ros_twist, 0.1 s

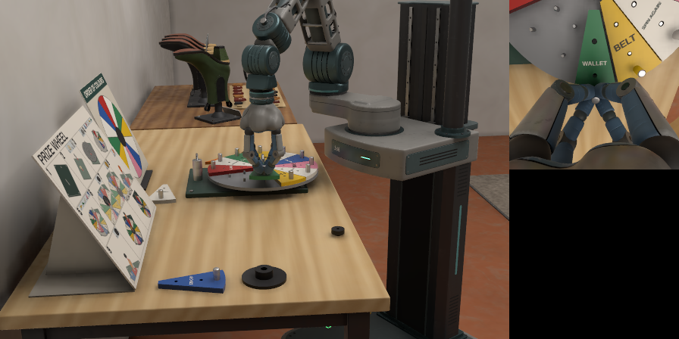R 400 -30 89, 1 0 -100, -21 98 0, 6, tips 0 -9 157, 12 0 157, 0 16 157, -13 0 157. Base. Camera 1230 1215 552, -52 -80 -30, -83 55 -3

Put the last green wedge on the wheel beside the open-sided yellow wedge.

twist: {linear: {x: -0.021, y: -0.010, z: -0.001}, angular: {x: 0.00, y: 0.01, z: 0.10}}
gripper: {position: 0.000}
thumb: {thumb_x: 0.000, thumb_y: 0.000, thumb_z: 0.000}
index: {index_x: 0.000, index_y: 0.000, index_z: 0.000}
middle: {middle_x: 0.000, middle_y: 0.000, middle_z: 0.000}
ring: {ring_x: 0.000, ring_y: 0.000, ring_z: 0.000}
cmd_vel: {linear: {x: 0.000, y: 0.000}, angular: {z: 0.00}}
